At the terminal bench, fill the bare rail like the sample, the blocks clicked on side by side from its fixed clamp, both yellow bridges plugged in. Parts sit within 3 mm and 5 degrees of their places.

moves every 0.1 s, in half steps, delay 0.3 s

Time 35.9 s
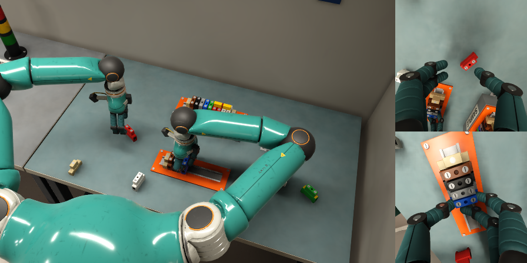C552 R496752405503600505555494583018t500483643i512530647m488505641e567696383 L444740435500600500509500600047t500532645i512469647m488469646e374672411

R499490502t500521491i500473492m500498500
hold
hold
R502494505t500516493i500479495
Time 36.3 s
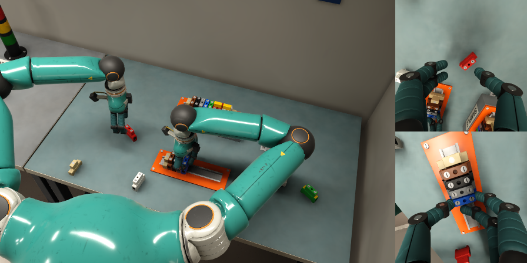C552 R496751405503600504555494583018t500482645i512530648m488504641e566696383 L445739435500600500509500600047t500532645i512469647m488469646e374672411

R504494506t500505498i500493499m500501500
R503492508t500499500i500501500m500502500
R506488507t500499499i500503499m500503500
R514470504t500499499i500505499m500504500
R528456497500504500500t500499499i500506500m500505501
R563466488500514500500t500492500i500508500m500520504e545468437
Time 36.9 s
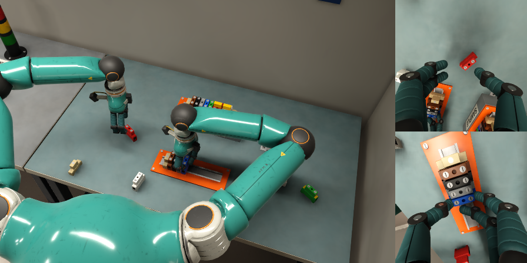C552 R497751406503600505555494583021t500479646i512529648m488504641e566696383 L444739435500600500508500600047t500532645i512469647m488469646e374672411

R600484476499526502500i500503499m500521504e566470396
R619496472499546502500t500493500i500498499m500519504e568472373
R622502471498564504500t500496500i500495499m500511502e555468363
R619502472498574504500
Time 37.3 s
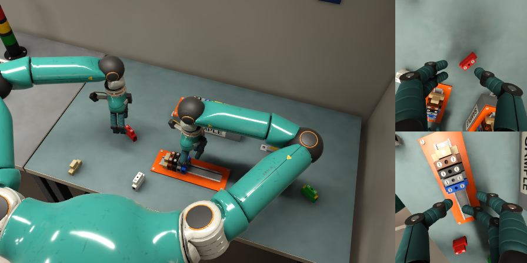C552 R504743405503600505559494581031t500475645i512535648m488511642e572691376 L444740435500600500508500600047t500532645i512469647m488469646e374672411

R621500473499576502500
R621502473499574502500m500502500
R621502473498574504500
R623502473499576502500
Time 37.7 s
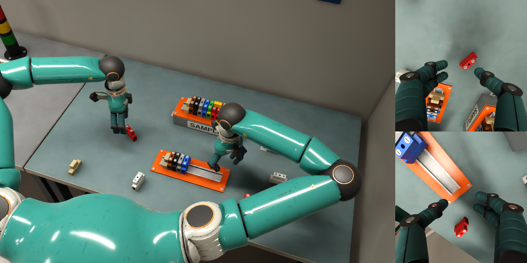C552 R530743398502600503588497548046t500468645i512533647m488530646e584684346 L445739435500600500509500600047t500532645i512469647m488469646e373672411

R623502473499574502500e486478425
R621502473497572501500e488484441
R616500473498568499500e488486459
R604502476498552499500e491490472
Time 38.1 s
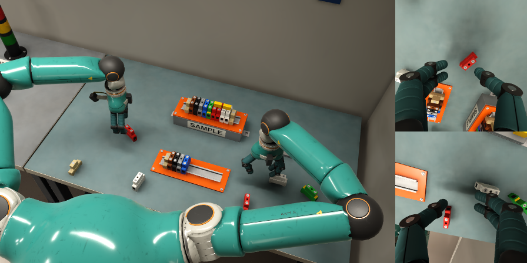C552 R556743392501600502600499492047t500467645i512532647m488531646e583676323 L445739435500600500509500600047t500532645i512469647m488469646e373672411

R590502478498534499500
R569502484498518499500
R549500490501508498500
R527500495
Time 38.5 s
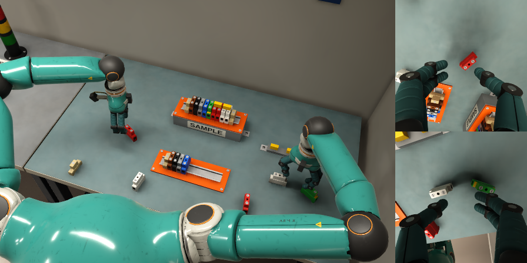C552 R581744386500600500584501446047t500467645i512532647m488531646e581673313 L445739435500600500509500600047t500532645i512469647m488469646e374672411

hold
hold
hold
hold
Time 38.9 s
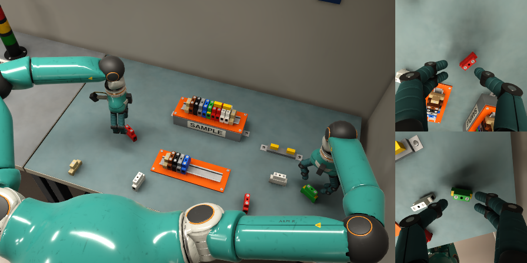C552 R593744383500600500579500438047t500467645i512532647m488531646e580673311 L445739435500600500508500600047t500532645i512469647m488469646e374672411

R500518500
R500534500
R499538502
R499534502t500504500i500496500m500496500
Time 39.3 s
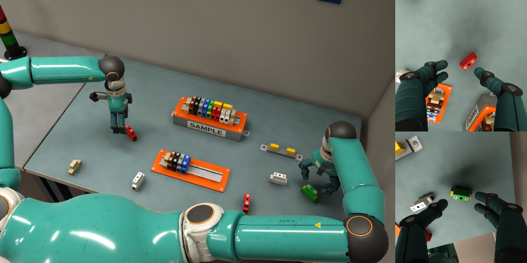C552 R593744383500600500579500438047t500467645i512532647m488531646e580673311 L444739435500600500509500600047t500532645i512469647m488469646e374672411

R498528499t500512500i500488500m500489500
R499520497i500488500m500489500
Rt500511500i500489500m500489500
Rt500504498i500498499m500497499
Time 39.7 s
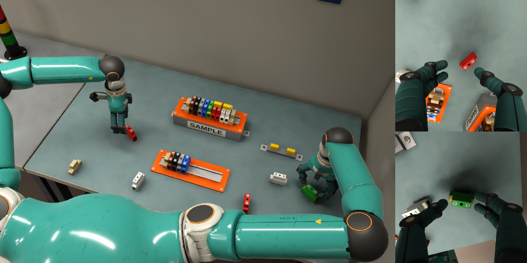C552 R593751384500600500579500439046t500468645i512531647m488531646e581673313 L445739435500600500509500600047t500532645i512469647m488469646e374672411

Rt500513495i500494497m500490497
Rt500521491i500489495m500483494
Rt500521491i500488495m500482494
R500498500t500522491i500489496m500478493
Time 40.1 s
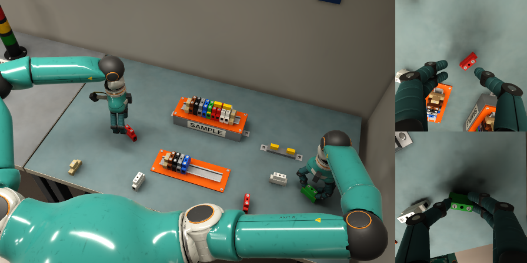C552 R592753384500600500579500439030t500476646i512519647m488525647e581673313 L444739435500600500509500600047t500532645i512469647m488469646e374672411

R500474500t500520492i500494498m500476492
R492448503500502500500t500518493m500474492
R462430511500510500500m500473491e498500490
R432430519499518502500t500517494e502504501
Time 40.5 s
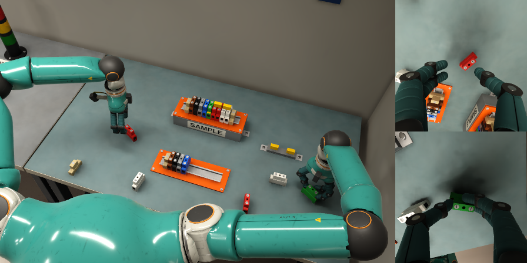C552 R592753384500600500579500438021t500480644i512508641m488528647e581673313 L444739435500600500509500600047t500532645i512469647m488469646e374672411

R407452525497528501500e507506519
R390478528497536501500
R384492530497540501500
R383496529497542501500
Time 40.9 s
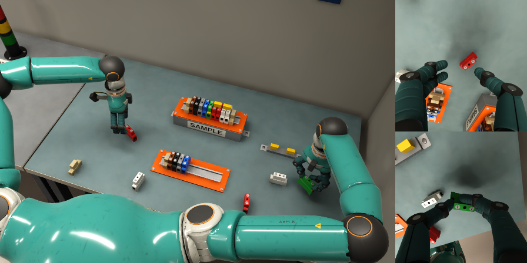C552 R582739386500600500572500431019t500481644i512505641m488528647e581673313 L444739435500600500509500600047t500532645i512469647m488469646e374672411

R383496529497544501500
R384496527499544502500
R384496530500544500500
R384496530498544499500
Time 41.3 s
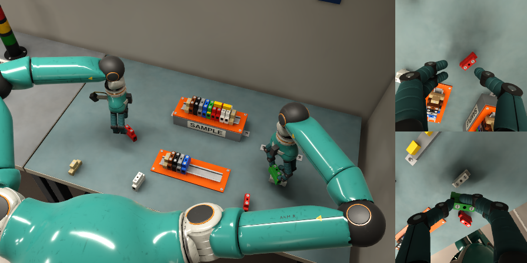C552 R560737392500600498552498415019t500481644i512505641m488528647e583675322 L445739435500600500508500600047t500532645i512469647m488469646e374672411

R384496530497544501500e482540624
R385498528497542501500e467530622
R385502528498536499500e451524623
R391510526498530499500
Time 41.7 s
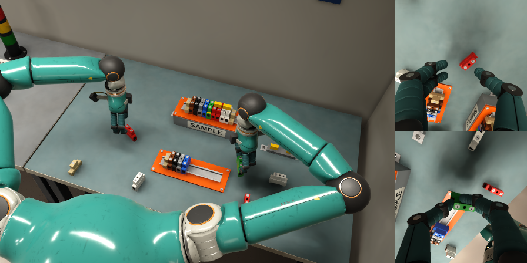C552 R535736398501600497522497403019t500481644i512505641m488528647e584684345 L445739435500600500508500600047t500532645i512469647m488469646e374672411

R418528519500520500500
R446546512499510502500
R473548505m500472490
R493538501
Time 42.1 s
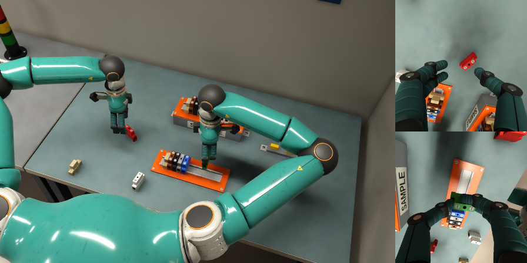C552 R510737405501600496495496400019t500481644i512505641m488528647e574690372 L444739435500600500508500600047t500532645i512469647m488469646e374672411

R500522500
hold
hold
hold
